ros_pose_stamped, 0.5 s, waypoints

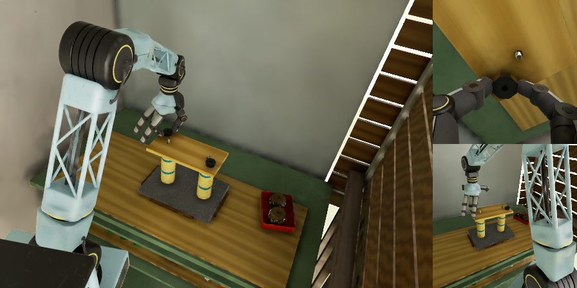R 660 -112 261, -1 0 -100, -64 77 1, 29, tips 0 -28 175, 30 115 165, 0 25 177, -30 116 163. Camera -345 -345 1062, 77 3 -64, 13 -98 12
pose: {position: {x: 0.6605, y: -0.1124, z: 0.2608}, orientation: {x: 0.338, y: -0.941, z: -0.003, w: 0.004}}
gripper: {position: 0.0293}
thumb: {thumb_x: 0.0000, thumb_y: -0.0276, thumb_z: 0.1754}
index: {index_x: 0.0303, index_y: 0.1148, index_z: 0.1651}
middle: {middle_x: 0.0000, middle_y: 0.0249, middle_z: 0.1772}
ring: {ring_x: -0.0303, ring_y: 0.1162, ring_z: 0.1633}

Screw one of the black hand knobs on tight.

pose: {position: {x: 0.6364, y: -0.1207, z: 0.2890}, orientation: {x: 0.338, y: -0.941, z: -0.003, w: 0.004}}
gripper: {position: 0.0145}
thumb: {thumb_x: 0.0000, thumb_y: -0.0139, thumb_z: 0.1715}
index: {index_x: 0.0303, index_y: 0.1001, index_z: 0.1743}
middle: {middle_x: 0.0000, middle_y: 0.0039, middle_z: 0.1702}
ring: {ring_x: -0.0303, ring_y: 0.1009, ring_z: 0.1722}
